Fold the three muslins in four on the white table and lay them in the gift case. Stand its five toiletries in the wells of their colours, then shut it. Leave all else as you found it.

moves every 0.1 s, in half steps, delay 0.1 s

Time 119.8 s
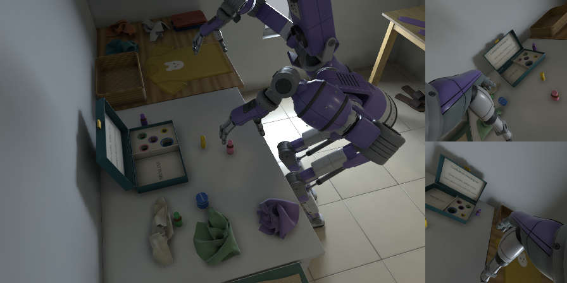C547 R491672538500600500400500496096t515488623i521606624m504606625r487607622e539655604 L516675420500600500600500504096t515512623i521394624m504394625r487393622e602658391

hold
B500501501
B500504502
B499509504
B498513506
B498517507
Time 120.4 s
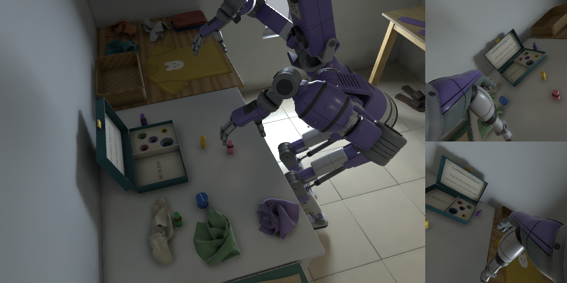C547 R491672536500600500400500495096t515488623i521606624m504606625r487607622e538655602 L517675418500600500600500505096t515512623i521394624m504394625r487393622e603658389

B497521509
B497525511
B497528513
B496530513
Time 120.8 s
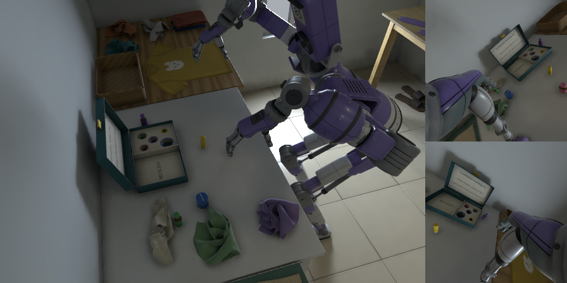C547 R492672523500600500400500493096t515488623i521606624m504606625r487607622e537655591 L521675406500600500600500507096t515512623i521394624m504394625r487393622e608658379

B496533515
B496534515
B495536516
B495537517
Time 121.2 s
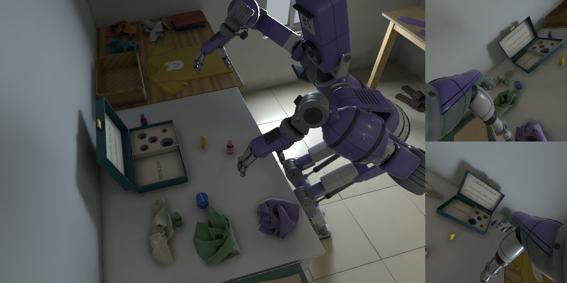C547 R494672503500600500401500488096t515488623i521606624m504606625r487607622e536655573 L529675387500600500599500512096t515512623i521394624m504394625r487393622e617658365

B495537517
B495537517
B496536516
B496535516
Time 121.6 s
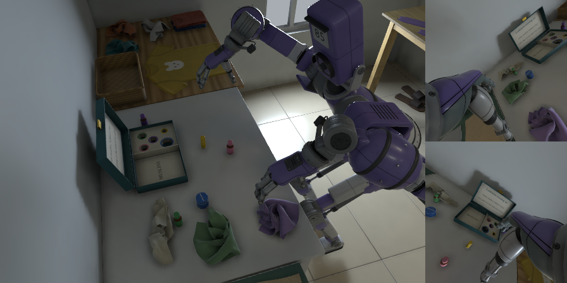C547 R498672480500600500401500483096t515488623i521606624m504606625r487607622e537655552 L539675366500600500599500517096t515512623i521394624m504394625r487393622e627658348

B496534515
B496532514
B496529513
B496526512
